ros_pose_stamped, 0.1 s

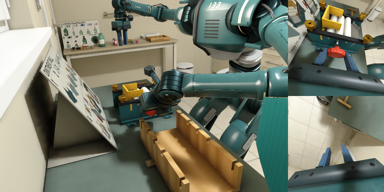R 356 -443 200, -1 1 -100, 79 61 0, 34. L 406 152 66, 1 -77 -64, -100 -1 0, 53. Base. Camera 614 769 384, -26 -88 -38, -95 31 -6
right_pose: {position: {x: 0.3560, y: -0.4426, z: 0.1998}, orientation: {x: -0.440, y: -0.898, z: -0.005, w: 0.006}}
right_gripper: {position: 0.0337}
left_pose: {position: {x: 0.4056, y: 0.1525, z: 0.0658}, orientation: {x: 0.644, y: -0.637, z: 0.301, w: 0.298}}
left_gripper: {position: 0.0532}
base: {forward: 0.0000, left: 0.0000, turn_left: 0.000}

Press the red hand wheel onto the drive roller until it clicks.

right_pose: {position: {x: 0.3560, y: -0.4426, z: 0.1997}, orientation: {x: -0.440, y: -0.898, z: -0.005, w: 0.006}}
left_pose: {position: {x: 0.4061, y: 0.1465, z: 0.0673}, orientation: {x: 0.644, y: -0.637, z: 0.300, w: 0.298}}
left_gripper: {position: 0.0428}
base: {forward: -0.0001, left: 0.0000, turn_left: 0.000}
